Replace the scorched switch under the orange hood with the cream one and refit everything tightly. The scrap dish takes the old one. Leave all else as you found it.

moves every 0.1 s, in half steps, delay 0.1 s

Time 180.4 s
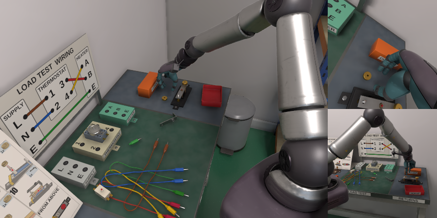C542 R498659459500600500414500552031t515524624i523570625m506570625r490541565l479539559e569555392

R590494557
R572498545
R548500530
R528510515
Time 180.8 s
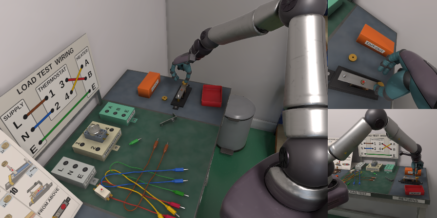C542 R511657467500600500414500552031t515524624i523570625m506570625r490541566l479539559e578558394

R513520506
R504528501
R500528500
R500522498
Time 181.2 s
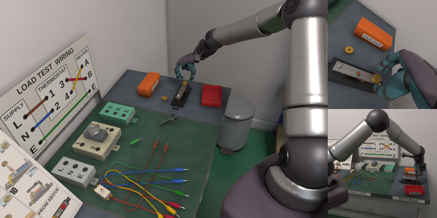C542 R516660471500600500414500552031t515524624i523570625m506570625r490541566l479539559e581561396

hold
hold
hold
hold
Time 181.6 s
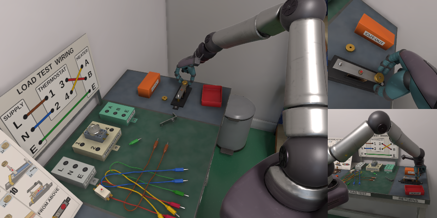C542 R516663471500600500414500552031t515524624i523570625m506570625r490541566l479539559e581562397

R507498511t500505499i500498500m500497499
R517498520t502523493i499489497m500489496r500500498l500501498
R532500510t501510498i500495499m500495499r500499500l500501500
R538498485t502524491i499487496m499488496r500500498l500501498
R523498455t501513496m500494498r500500497l500500497
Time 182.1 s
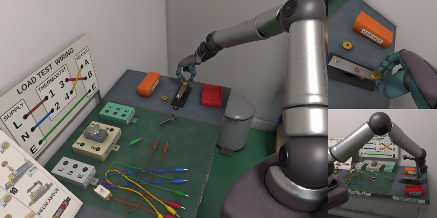C542 R518663473500600500414500552012t516537621i523567625m506562623r490541565l479539558e582563398

R494500438t499486504i500496500m500506502r500500501l500499501
R464502442i500490499l500500502
R443504461i499485498m501511504r500500502l500500502
R428504487i498479497m501510504r500500501l500500501
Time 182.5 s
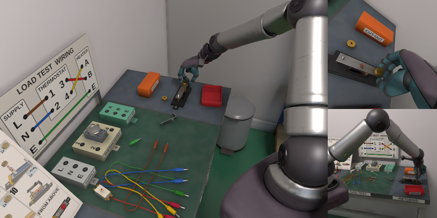C542 R520662469501600502416499554022t516534623i525581627m504560622r490540565l479539559e584559395

R429504509i498479497m502513506
R451504528i498483497m503518507
R487506540i499494499m503516505
R545498551t499503500i500505501m501500500
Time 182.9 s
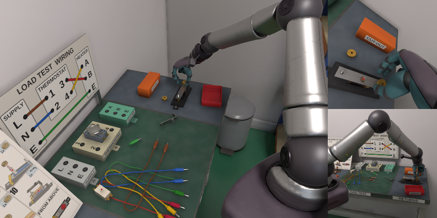C542 R512663469500600500415500553024t515525625i523562624m505566625r490540566l478539559e576562397

R569498532t493505499i501509501m500495498
R573498501t486507499i501507501
R552498465t487510498m500497499
R516498437t498502500
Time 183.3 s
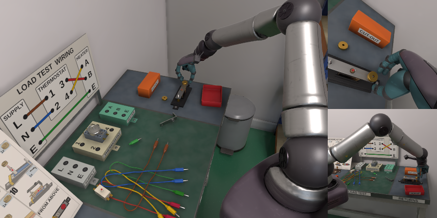C542 R518663475500600500415501552027t516525625i524566625m507568625r490540566l478539559e581565399

R485498429t501499500
R452500438i501490499
R439500461i500481498
R435502492i498483497m501491497
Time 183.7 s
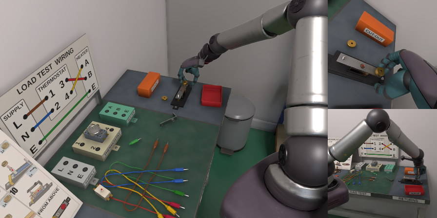C542 R519662468500600501415499553034t514527624i525578627m504575627r490540566l478539559e583559395

R454498536i499497499m500491497
R483500561i500503500m500498499
R516500564i500504501
R547498551m500501501
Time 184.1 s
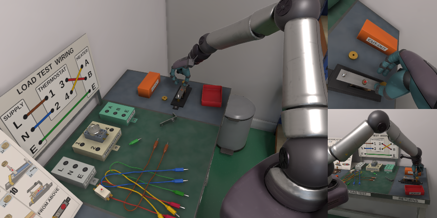C542 R510663470500600499414501552025t517525624i523564624m506566624r490540566l478539559e576562398

R569498532t490505500
R571498501t486507500
R549498460t491508499
R516498433t499502499
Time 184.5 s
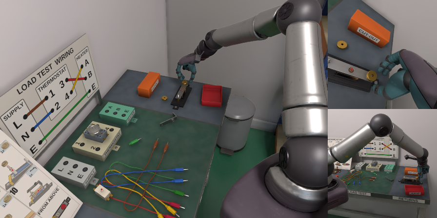C542 R519663476500600500415501552026t515526625i524566625m506567625r490540566l478539559e581565399

R485498429t501500500i500499500
R452502438t502499500i501491499
R436502458i502481498
R434502490i499482497m502493498
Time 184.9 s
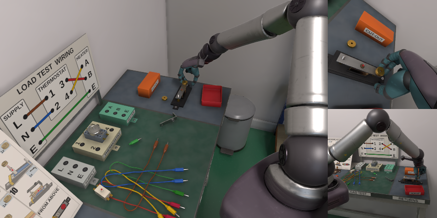C542 R519662469500600502415499553034t515527624i524579627m504573627r490540566l478539559e583559395

R454498534i500496499m501491498
R484498563i500502500m501498499
R514502565i500504501
R546498549
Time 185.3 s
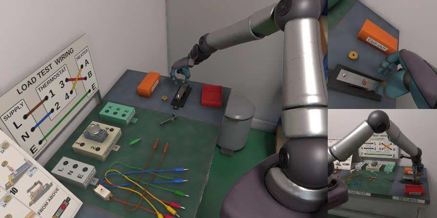C542 R510663470500600499414501552024t517526625i524564625m506566625r490540566l478539559e576562398

R568498530t490504499
R573498501t483507499m499501501
R550498463t489509498
R516498435t499502500
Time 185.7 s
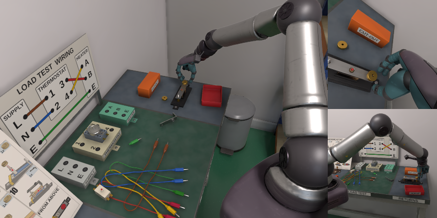C542 R519663475500600500415501552026t515525624i524566625m507566625r490540566l478539559e581565399

R485498429
R452502436t503498501
R436502456i501482498
R446502485i499483497m503493498
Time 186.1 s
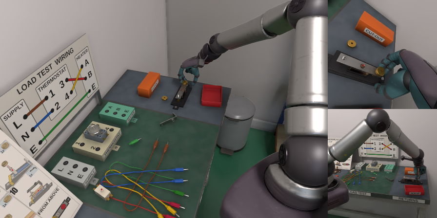C542 R519662468500600502415499553034t514527624i525579627m504574627r490540566l478539559e583559395

R472498522i500496499m501490497
R503498536i500502500m501498499
R524500529
R526498517
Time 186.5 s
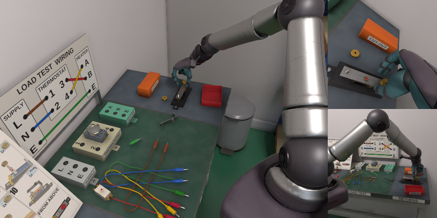C542 R512663467500600500414500552024t515526625i524564625m506566625r490540566l478539559e578561396

hold
Rm499501500
hold
hold
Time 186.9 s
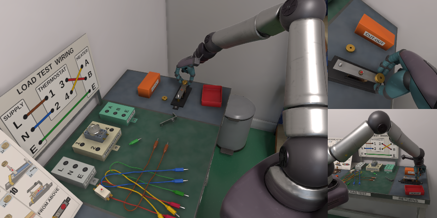C542 R516663471500600500414500552026t515526625i523567625m506567625r490540566l478539559e580562397

R509500511
R521500522
R534500512
R537498487
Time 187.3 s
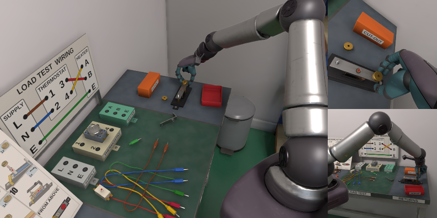C542 R517663473500600500414500552026t515526625i523567625m506567625r490540566l478539559e581563398

R517496456i500499500
R490498439
R459500443i500487499
R443502461i499483498m501497500
